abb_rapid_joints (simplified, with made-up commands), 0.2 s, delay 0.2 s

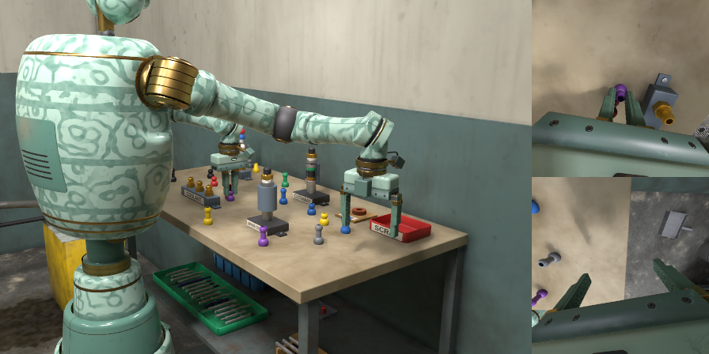R joints 73 15 92 93 73 117 33, 262 -635 942, 0 0 -100, 0 -100 0, 110. L joints 77 1 -96 80 102 -98 6, 419 -60 883, -1 0 -100, -96 26 1, 18. Torso joints 368. Base. Camera -742 -1181 1347, 74 62 -25, 64 -77 -1
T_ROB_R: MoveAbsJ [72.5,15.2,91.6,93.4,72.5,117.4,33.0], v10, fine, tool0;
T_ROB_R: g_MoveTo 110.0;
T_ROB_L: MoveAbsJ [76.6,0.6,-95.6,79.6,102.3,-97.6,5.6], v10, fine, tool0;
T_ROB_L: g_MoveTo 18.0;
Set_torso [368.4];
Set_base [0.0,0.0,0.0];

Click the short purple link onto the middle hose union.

T_ROB_R: MoveAbsJ [72.6,15.2,91.6,93.5,72.5,117.4,32.9], v10, fine, tool0;
T_ROB_L: MoveAbsJ [82.9,4.4,-93.3,89.0,109.9,-103.5,0.9], v200, fine, tool0;
T_ROB_L: g_MoveTo 0.3;
